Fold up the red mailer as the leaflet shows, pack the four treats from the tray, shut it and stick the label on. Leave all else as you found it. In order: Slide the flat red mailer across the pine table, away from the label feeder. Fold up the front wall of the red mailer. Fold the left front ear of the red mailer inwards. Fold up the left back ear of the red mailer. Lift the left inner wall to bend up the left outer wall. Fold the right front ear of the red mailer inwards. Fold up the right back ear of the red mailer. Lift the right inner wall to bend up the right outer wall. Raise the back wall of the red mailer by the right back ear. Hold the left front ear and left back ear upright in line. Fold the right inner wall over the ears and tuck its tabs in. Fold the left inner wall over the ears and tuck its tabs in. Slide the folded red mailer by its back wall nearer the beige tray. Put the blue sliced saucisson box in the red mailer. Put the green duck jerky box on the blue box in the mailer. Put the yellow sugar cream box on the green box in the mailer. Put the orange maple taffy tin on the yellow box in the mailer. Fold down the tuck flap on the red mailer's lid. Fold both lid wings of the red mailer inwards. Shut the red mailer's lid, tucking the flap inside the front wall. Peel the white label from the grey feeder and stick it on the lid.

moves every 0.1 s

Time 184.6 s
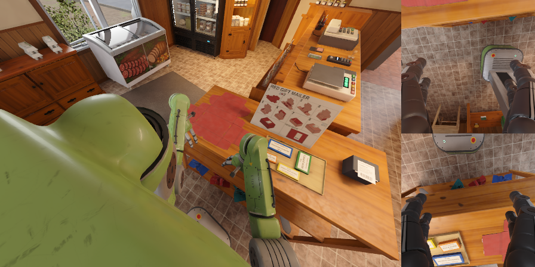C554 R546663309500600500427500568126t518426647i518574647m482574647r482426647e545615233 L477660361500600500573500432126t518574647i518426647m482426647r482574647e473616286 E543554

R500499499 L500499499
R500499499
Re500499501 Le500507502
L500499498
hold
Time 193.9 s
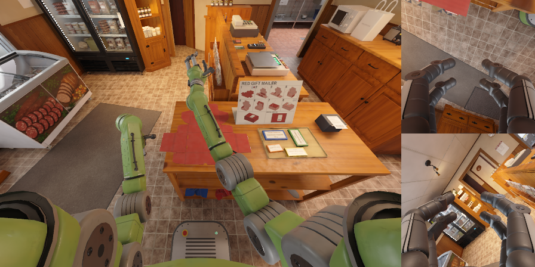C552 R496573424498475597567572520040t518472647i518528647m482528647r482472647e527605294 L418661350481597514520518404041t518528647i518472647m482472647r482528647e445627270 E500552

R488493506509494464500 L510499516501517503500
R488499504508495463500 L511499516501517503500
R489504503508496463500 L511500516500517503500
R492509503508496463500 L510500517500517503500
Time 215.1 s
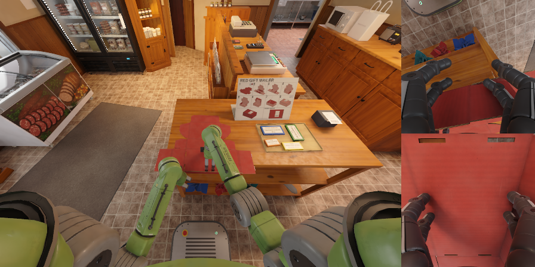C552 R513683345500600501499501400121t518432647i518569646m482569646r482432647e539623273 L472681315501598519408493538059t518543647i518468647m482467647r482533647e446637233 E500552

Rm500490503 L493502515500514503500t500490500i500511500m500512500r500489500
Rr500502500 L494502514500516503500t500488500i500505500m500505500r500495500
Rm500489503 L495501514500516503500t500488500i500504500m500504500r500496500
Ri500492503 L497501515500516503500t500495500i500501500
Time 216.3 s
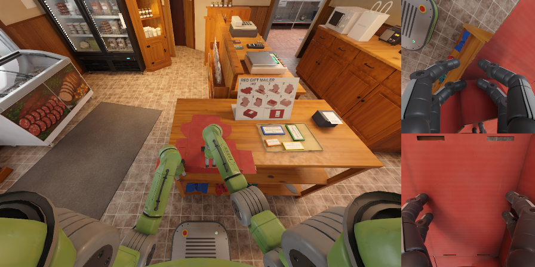C552 R515682345500600500499500400121t519430646i518567647m482566647r482429646e541622274 L470681327500598518455484588029t518523647i518478646m482490642r482524647e452640245 E500552

L520500513501516502500m500477507r500506501
Rr500507503 L522501511501515502500i500499500m500475507r500502500
Rt499504501i500495501m500493502r500508502 L523501509500514501500m500474506r500498499
Rt499505502r500509503 L523502507500513501500m500474506
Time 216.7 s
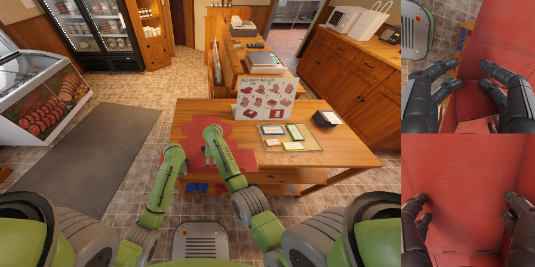C552 R515682345500600500500500400119t519429646i518564647m482565647r482428646e540622273 L474680330500598519476482595031t518523647i518476647m482482644r482526647e452640248 E500552

Ri500497501m500495502r500510503 L523502505500512501500m500474505r500497499
Rt499505502i500498501r500510503 L523503502500511501500m500476505r500498500
Rt499506502i500499501m500495502r500510503 L522504500500510500500m500478504
Ri500499501r500511503 L520504498500509501500
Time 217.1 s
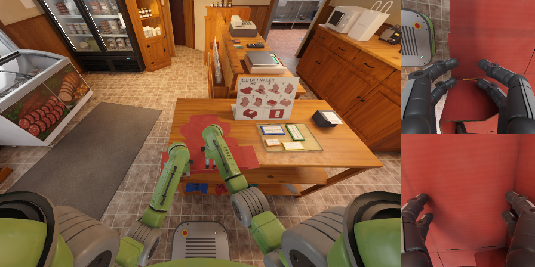C552 R514682345500600501500501400121t518430646i518567647m482568647r482430646e540623273 L479679330500598519494481598031t518523647i518476647m482471647r482524647e453640250 E500552

L518504496500509501500m500484503
Rt499506501r500511503 L516503496500506500500m500487503
Rm500492502 L514503497500503499500m500488503
Rt500506501 L511503498m500490502
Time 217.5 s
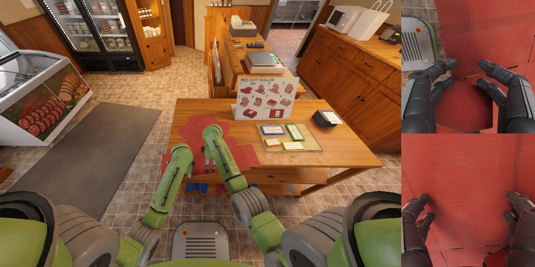C552 R514682345500600501500501400121t518432646i518569646m482570646r482432646e540623273 L482679328500598519504481598031t518523647i518476647m482469648r482523647e453640250 E500552

Rm500491502 L510503499500499499500m500493502
Lm500495501
Rm500490503r500509503 Lm500496501
Lm500497501
Ri500494502 Lm500499501
Rm500489503 Lm500500501
L508503501m500501500
Rt501503502 L507503501t500503500i500497500m500498500r500503500
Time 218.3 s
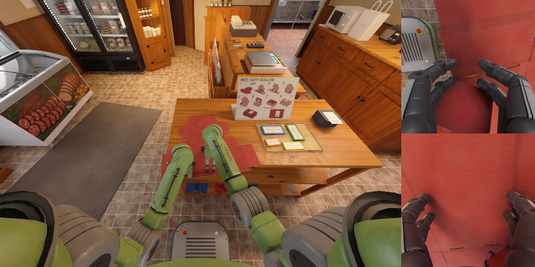C552 R514682345500600501500501400120t518433646i518569646m482569646r482432646e540623273 L482679328500598519505481598031t518523647i518476647m482471648r482523647e453641249 E500552

Ri500494502m500489503 L501503501500496499500t500509500i500491500m500492499r500509500
L496503501500494499500t500514500i500486500m500485499r500514500
Rt500503501i500494502m500489503r500509503 L493503500500493499500t500517500i500483500m500477499r500518500
L492502499500493498500t500517500i500482500m500473498r500523499
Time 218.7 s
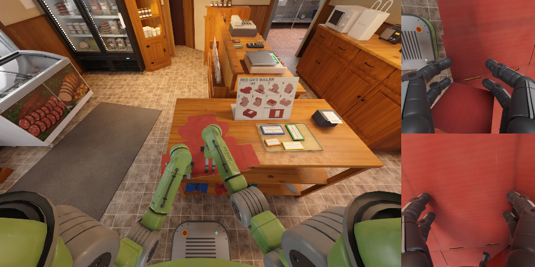C552 R513682345500600501500501400120t519433647i518569646m482569646r482433647e539622273 L480680328500598519501481598052t518534647i518467647m482462647r482533647e452641248 E500552

Ri500493502m500488503 L493502498500495497500t500518500i500481500m500484499r500527498
L496502498501496497500t500514500i500485500m500492500r500519499
Rt500502500r500508502 L498502498500497498500m500499501r500507500
Ri500493503 L499502498500498499500r500499501
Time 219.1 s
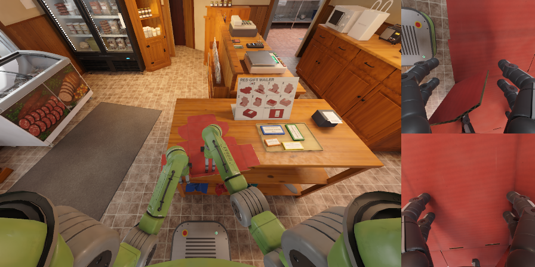C552 R513682345500600501500501400120t519433647i518568646m482569646r482432647e539623273 L478680326503598520493481598095t518556647i518445647m482442646r482560646e451641246 E500552

L500502498500498499500m500501500
L501502498500497500500
Rr500508502 L501501498499497500500r500499500
L501502498499498500500
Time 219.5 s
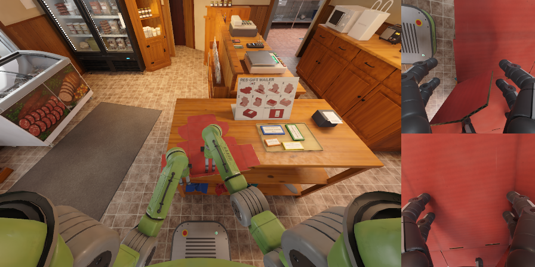C552 R513682345500600501500501400120t519433647i518569647m482568646r482433647e539622273 L478681325502598520490481598097t518557647i518444647m482443647r482558647e450641244 E500552

Rt500501500m500488504 L501502498500498499500
Ri500492503 L501502498500498499500
Rr500507502 L501501498500498499500
Ri500492502 L501501498500497500500
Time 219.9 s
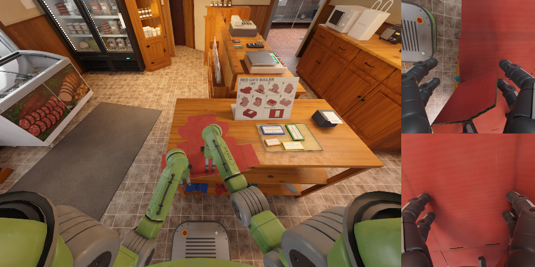C552 R513682345500600500500500400120t519433647i518569647m482568647r482433647e539622273 L479681323503598520487481597097t518557647i518444647m482443647r482557647e449641243 E500552

Rm500488503 L501501498500497500500
Rt500501500 L501502498499498500500
Ri500492502 L501502498499498499500
L502502498499498499500
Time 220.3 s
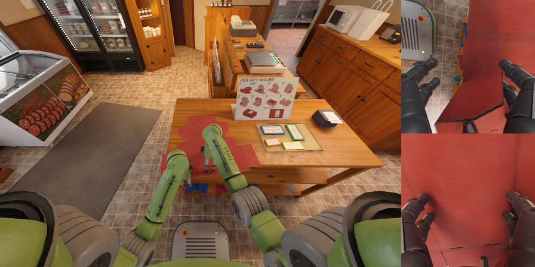C552 R513682345499600500500500400120t519432646i518568647m482568647r482432647e539622273 L479681322503598520483481597097t518557647i518444647m482443647r482557647e449640242 E500552

Rt500501501 L503502498500496499500
L505502499500496499500
Rm500488502 L506502499500496499500
L507501500t500499500
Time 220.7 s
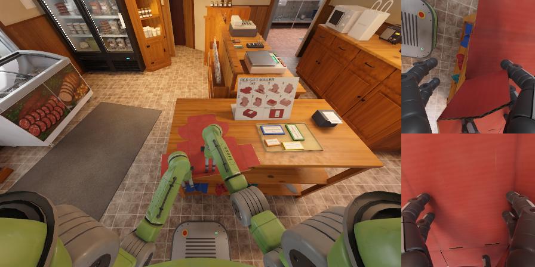C552 R513682345500600500500500400120t519432647i518568647m482568647r482432647e539622273 L481681321503598520478481596100t519559647i518444647m482443647r482557647e449640241 E500552

Rt499501500 L505502500499499500500t500497500
Rm500489503
L502502501t499493501
Lt499492501
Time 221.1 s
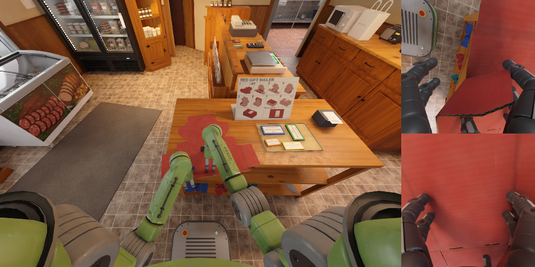C552 R513682345500600500500500400120t518432646i518568646m482568646r482432647e539622273 L482681321502598520476481595102t519562646i518444647m482443647r482557647e449640242 E500552

R500519496 L501499500t499495501i500502500m500504500r500497500
L499489499t500497501i500508500m500509500r500492500
Rt500500501 L498476498i500511500m500512500r500488500
L499463498i500511500m500512500r500488500
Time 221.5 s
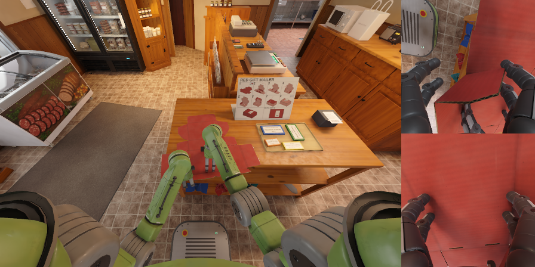C552 R513682345500600500500500400120t518432647i518568646m482568646r482432647e539622273 L482676320503598520476481595093t518559646i518450647m482451646r482550647e449639242 E500552

L502460497i500511500m500512500r500488500
Ri500492502 L507469495502501501500i500511500m500512500r500488500
Rt501500500 L511483493505502503500i500512500m500498500r500488500
Rr500507502 L513490491506502503500i500512500r500488500
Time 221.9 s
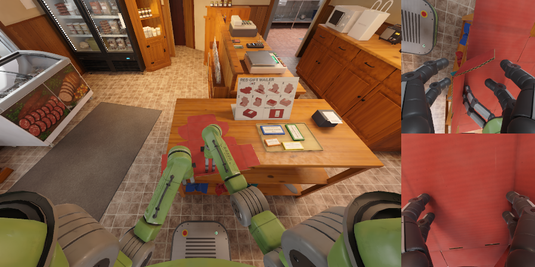C552 R513682345500600500500500400120t518432647i518568646m482568646r482432647e539622273 L484664318502598522477479595081t519558647i518462647m482463647r482538647e449635243 E500552

L514492490506502503500t500489500i500505499m500507499r500496499
L513491491506502503500t500480500i500513497m500523497r500487497
Ri500492503 L513491491505503503500t500490500i500503500m500505500r500498500
L513491491505503503500t500492500m500502501
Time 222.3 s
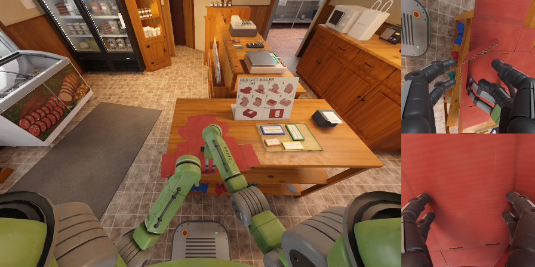C552 R513682345500600500500500400120t518432647i518568646m482568646r482432647e539622273 L490659313498595532482468593052t518543647i518475645m482473645r482525645e447635241 E500552

L514493491505502503500t500492500m500499501
L514496491505502503500t500488500
L513501492505502502500t500488500
L510510495503501501500t500493498i500511497m500512497r500489497
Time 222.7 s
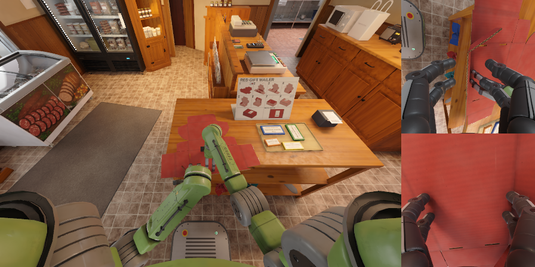C552 R513682345500600500500500400120t518432647i518568647m482568647r482432647e539622273 L495657308495592540487460591044t518532647i518473647m482471646r482528647e445635241 E500552

L506518501t500486496i500523492m500524492r500476492
Rt501501500m500490504 L501523509t500497500i500501500m500502500r500498500
L498525515t500502502i500490503m500490503r500510503
Rm500490503 L497525517t500505502i500485504
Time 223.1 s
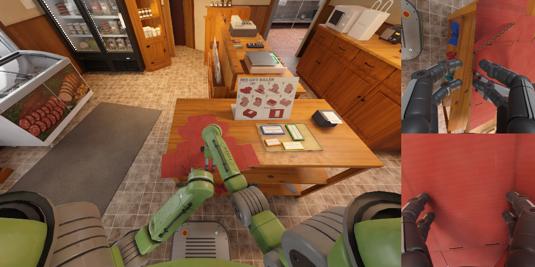C552 R513682345500600500500500400120t519432647i518568647m482568647r482432647e539622273 L497665310495591540487459590030t518525646i518480645m482480645r482520645e445638241 E500552

Rt500501500i500492502 L497522515
L498514510
Lm500499500
Rt500501500
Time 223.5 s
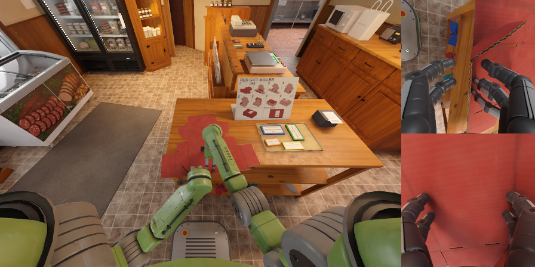C552 R513682345499600500500500400120t519432646i518568647m482568647r482432647e539622273 L496671314495591540487459590039t518528646i518472646m482472647r482528647e445639241 E500552

hold
R500518496 Lt500497500i500503500m500503500r500496500
R500515496e501510494 L500500504499500501500t500495500i500505500m500505500r500495500e500499500
R500512496 L499499507498500501500r500495500
R500511496i500492502m500491502r500507502 L499498507497500500500t500495500i500505500m500505500r500495500
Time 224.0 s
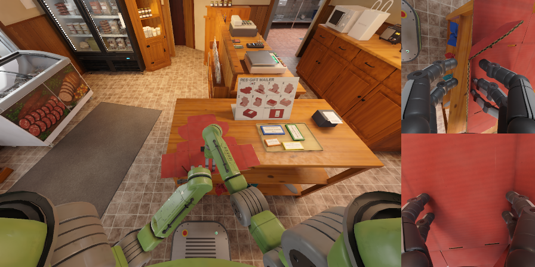C552 R513682344499600500500500400120t519432646i518567647m482567647r482432646e539623273 L496671315494592540487460591031t518523646i518476646m482476647r482524647e446639241 E500552

L500498505496500499500t500495500i500505500m500505500r500495500
L500498504496500499500t500495500i500505500m500505500r500495500
Rr500508502 L499499504495500500500t500495500i500505500m500505500r500495500
Rm500492502 L499498505495500500500t500496500i500505500m500505500r500495500
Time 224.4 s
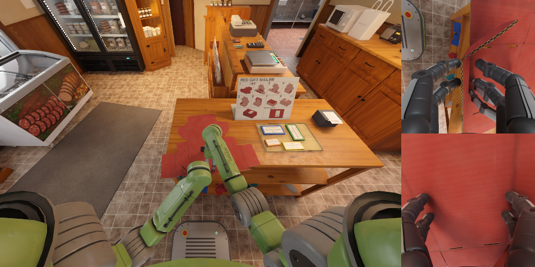C552 R513682344500600500500500400119t519432646i518567647m482567647r482431646e539623272 L496670316495594535487465593021t518518646i518481646m482481647r482519647e449638243 E500552

Rt499501501i500494501 L499499505496500500500t500496500i500505500m500505500r500495500
Rm500493502r500509502 L499499504497500499500t500496500i500505500m500505500r500495500
L500500503497500499500t500496500i500505500m500505500r500495500
Rm500493502 Lt500496500i500505500m500505500r500495500
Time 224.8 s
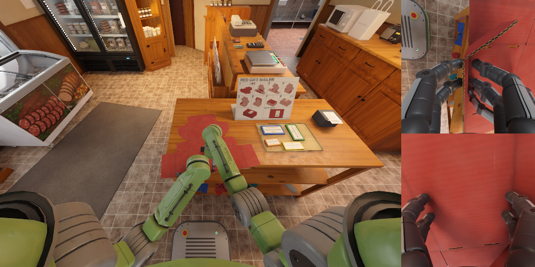C552 R513682344500600500500500400119t518432647i518566647m482567647r482432646e539623272 L495670317496596529487471595010t518512646i518487647m482486647r482512647e451637245 E500552

R500509497t500502501i500495502m500494502 Lt500496500i500505500m500505500r500494500
R500503497 Lt500496500i500506500m500506500r500494500
R500496497i500496502 Lt500496500i500506500m500506500r500495500
R500488498i500497501m500496501 Lt500496500i500501499m500501499r500499499
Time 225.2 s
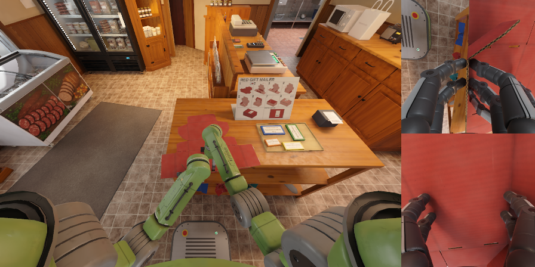C552 R513682343500600500499500400117t518432647i518565648m482565648r482434647e539623271 L496670317496596528487471595001t518508646i518491647m482491647r482507647e451637245 E500552

R500483500t500500499i500502500m500501500r500501501 L499500499t500497499i500505497m500506497r500494497
R500488500t500499499i500505498m500505498r500495499 L497500499500501500500t500494497i500510495m500511495r500489495
Rm500506498r500494498 L493500500500503500500t500492495i500515493m500515493r500486493
R500501500r500495499 L489500501500504500500i500514494
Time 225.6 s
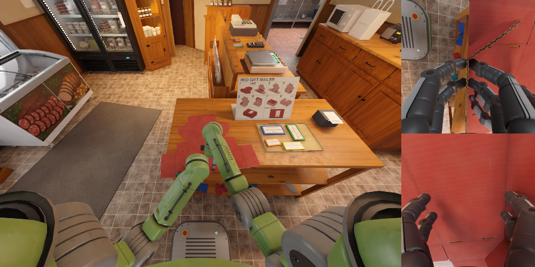C552 R513677343500600500499500400118t518433647i518566647m482566647r482435647e539622271 L494670317497596528488471595000t518506646i518492646m482492647r482506647e451637244 E500552

R501501501r500497499 L485500502500505500500m500513494
R501502501 L483500503501506500500i500513494
L483500504501506500500
R500501500 L484500503500506501500
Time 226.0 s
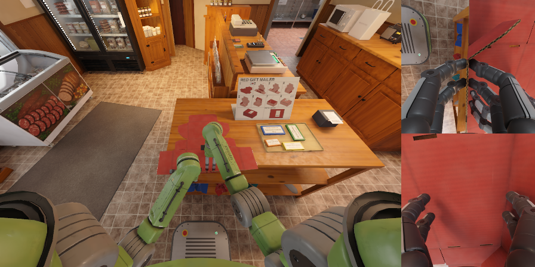C552 R514678344500600500499500400120t518432646i518568646m482568647r482432646e539622271 L488670319499596529496471596000t518506646i518492646m482492646r482506646e449638241 E500552

R501501501 L487500502500505501500
R501502501 L491499502500504500500
R501504501 L494499501
R500511500
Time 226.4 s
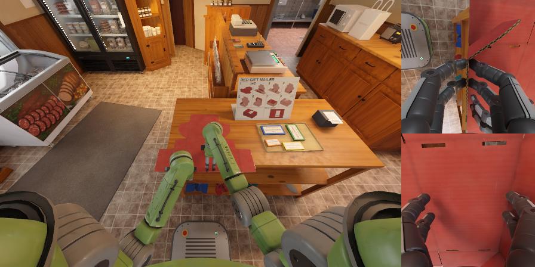C552 R514678344500600500499500400120t518432646i518568646m482568647r482432646e539622272 L484670320501596528501472596000t518506646i518492646m482492646r482506646e448638240 E500552

R500517499
R500515499
R500510498
R501511497
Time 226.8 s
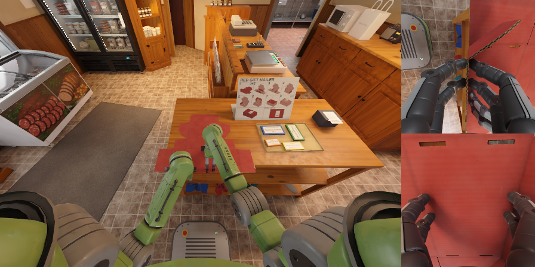C552 R514682345500600501499501400121t518432647i518569646m482570646r482433646e539623273 L483670320500596529501471596000t519507646i518492646m482492646r482506646e448638240 E500552

Ri500498501m500498501r500499500
Rt501499500
Rm500497501r500498500
hold
Ri500497502m500496502 Lt500493497i500512495r500487494
Lt500497499i500506498m500506498r500494498
Ri500496502 Lt500501500i500499500m500499500r500501500
Rr500497501
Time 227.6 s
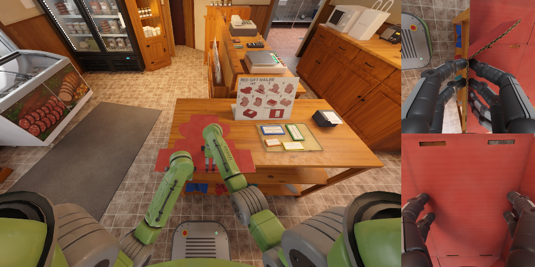C552 R514682346500600500499500400122t519432647i518569646m482569646r482433646e539623273 L483670321500596529501471596000t519508646i518491647m482491647r482507647e448638241 E500552

Rm500495501 Lt500501500i500499500m500499500r500501500
Rt499501500 Lt500502499i500498499m500498499r500502499
Lt500503500i500497500m500497500r500503500
Rr500499499 L500501501t500509500i500491500m500491500r500510500
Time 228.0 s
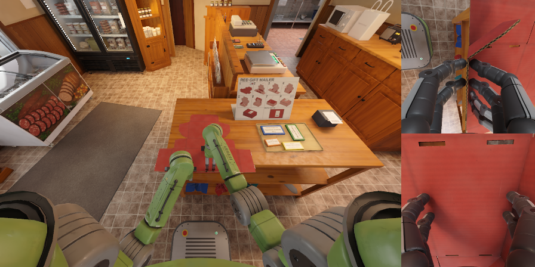C552 R514682346500600501499501400121t518432647i518568647m482568646r482431648e539623273 L483670321500596529501471596005t518510646i518489646m482489646r482509646e448638241 E500552

Ri500496501 Lt500514501i500486500m500487500r500515500
R501511498i500496502 Lt500518501i500483500m500483500r500518500
Lt500519500i500482500m500482500r500519500
Rt501500500m500495502 Lt500518500i500481500m500481500r500519500
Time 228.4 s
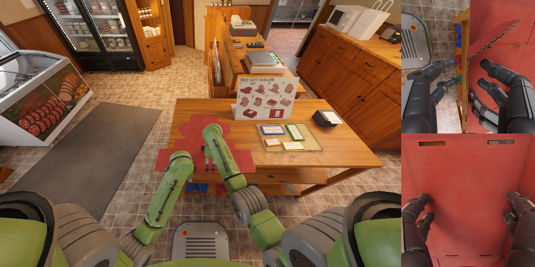C552 R514682346500600500499500400121t518432646i518569647m482569646r482432647e539623273 L483670321500596529501471596041t518529647i518472647m482472647r482528647e448638241 E500552

Lt500516500i500482500m500482500r500518500
Li500488500
Rt500499500i500495501
hold
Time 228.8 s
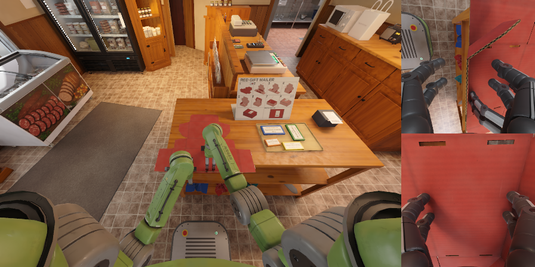C552 R514682346500600500499500400121t519432646i518569647m482568647r482432647e539623273 L483670321500596529501471596073t518545647i518456647m482455647r482545647e448638241 E500552

hold
Ri500495501
hold
Ri500494501
Rr500500499
L500496499501500500500
Ri500495502 L500489496502500500500
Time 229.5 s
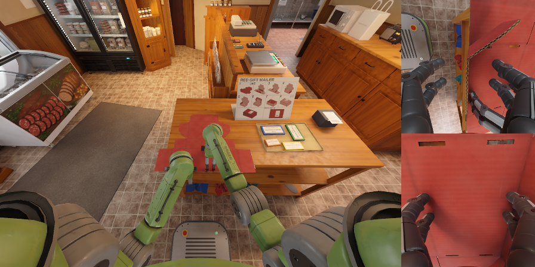C552 R514682346500600500499500400120t519432646i518568646m482568647r482432646e539623273 L483669320500596529501471596074t518545647i518455647m482455647r482545647e448638240 E500552

Rr500500501 L500479493
L500472491
L488476493498498500500
Rr500501500 L471490497495494499500
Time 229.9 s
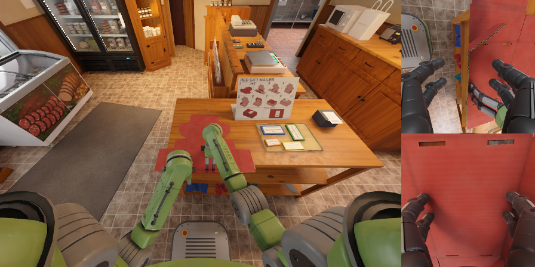C552 R514682346500600500499500400120t519432646i518568647m482568647r482431646e539623274 L483661317501595531501469595074t518545647i518455647m482455647r482545647e447635239 E500552

Rm500495501r500501500 L458501500494491498500
L454505500493490498500
Rt500500501 L459512500494491498500
L467523501495493499500
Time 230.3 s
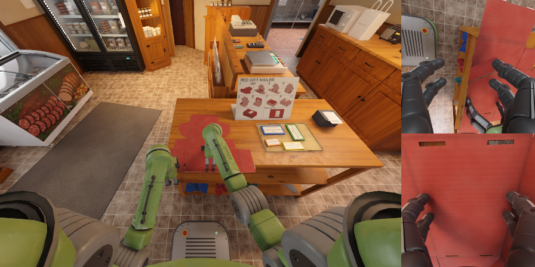C552 R514682346500600500499500400120t519432647i518568647m482568646r482431646e539623274 L465662316501598521487479597074t518545647i518455647m482455647r482545647e449633236 E500552

Rr500502501 L478534501497494500500
R501512498i500496502 L491541502499496500500
R501513498 L501532505500497500500
R501514497t499500500 L506514509500497500500
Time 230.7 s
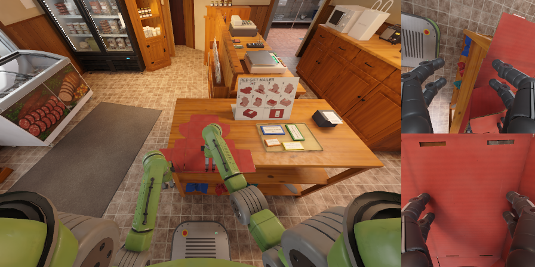C552 R514682346501600500499500400120t519432647i518568647m482568646r482432647e539623274 L459676317500598518481482596074t518545647i518455647m482455647r482545647e449638234 E500552

R501515497 L511500514
R501516497t499499499m500494502 L514497515500501500500
L517497515500504501500
Rt500499499 L519498513500505501500
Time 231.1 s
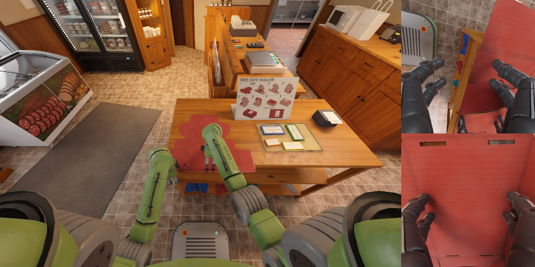C552 R514682346500600500499500400121t518432647i518568647m482569646r482432647e539623274 L464675323500598518482482597074t518545647i518455647m482455647r482545647e449638240 E500552

L520499510500507501500
L520501506500509501500
L520502502500509502500
L519502499500508501500
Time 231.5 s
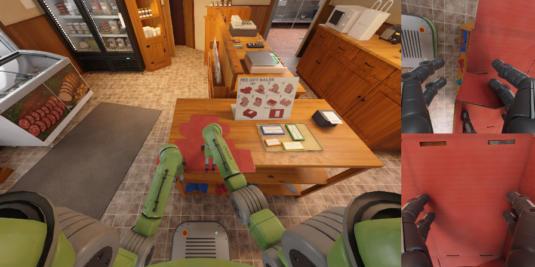C552 R514682346500600500499500400121t518432646i518569647m482569646r482432647e539623274 L472675325500598519493481598074t518545647i518455647m482455647r482546647e450638244 E500552

Ri500494501 L518502498500507501500
Rm500493502 L516503497500506501500
Rr500500501 L514503496
Rt500501500i500494502 L510503496500502500500
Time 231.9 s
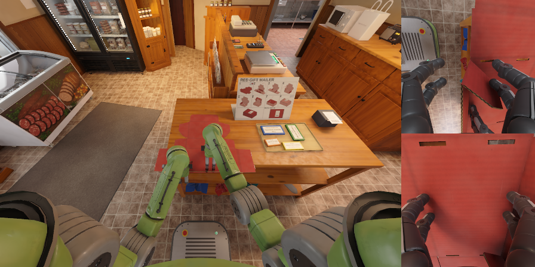C552 R514682346499600500499500400121t518431646i518568646m482568646r482432647e539623274 L479676323499598519501481598074t518545647i518455647m482455647r482546647e450638244 E500552

L507502497
hold
hold
Rr500500499
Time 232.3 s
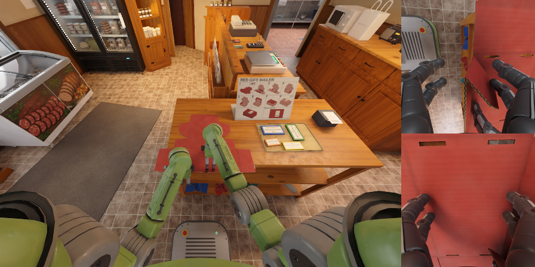C552 R514682346499600500499500400120t518432646i518568646m482568646r482432647e539623274 L480676322500598519502481598074t518545647i518455647m482455647r482546647e450638244 E500552

Rr500500499 Lr500499499
Rm500493503 L500501502
Rr500500501
Ri500493503 L500501502
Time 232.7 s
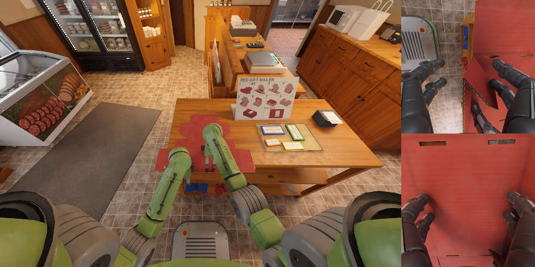C552 R514682346500600500499500400120t518432646i518569646m482569647r482432646e539623274 L480677322500598519502481598074t518545647i518455647m482455647r482545646e450638244 E500552

Rt501499501
hold
Lr500500501
L501501501
